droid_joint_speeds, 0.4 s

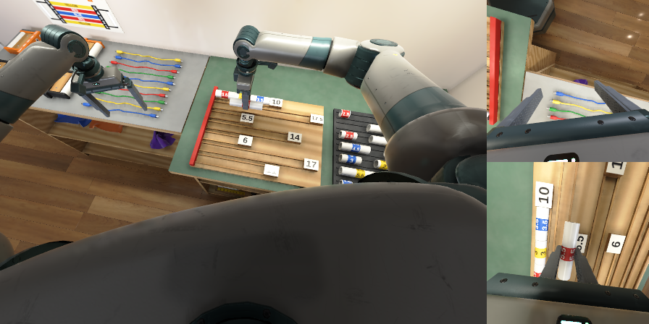R joints 66 28 -82 88 69 -86 -7, 629 -135 892, -1 -1 -100, -92 40 1, 32. L joints 62 45 -66 88 70 -92 39, 649 329 947, 0 0 -100, 0 100 0, 128. Torso joints 833. Base. Head -12 68. Camera 113 -11 1533, 37 -8 -93, -21 -98 0

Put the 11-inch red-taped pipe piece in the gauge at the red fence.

[0.03, -0.42, 0.00, -0.63, -0.01, 0.07, -0.20, 0.83, 0.00, 0.00, 0.00, 0.01, 0.00, 0.00, 0.01, 0.00, 0.000, 0.000, 0.000, 0.000, 0.00, 0.00]
